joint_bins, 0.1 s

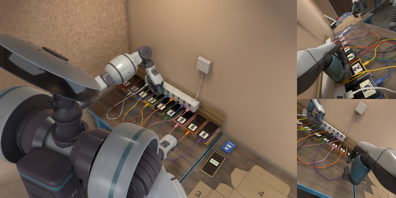R joints -5 38 -35 144 -33 -85 66, 391 -192 107, 32 -12 -94, 89 -30 34, 5, tips 24 40 134, 26 76 136, 8 54 92. L joints 60 13 -37 60 74 -95 -84, 743 41 100, 0 -2 -100, 36 93 -2, 0, tips 31 -49 133, 29 -70 137, 9 -54 85. Torso joints 554. Base. Camera -256 -379 1177, 62 29 -72, 41 -91 -1

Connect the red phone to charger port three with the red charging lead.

128 128 128 128 128 128 128 11 128 128 128 128 128 128 128 128 128 127 128 128 129 128 128 128 0 128 128 128 128 129 127 128 128 128 128 128 128 128
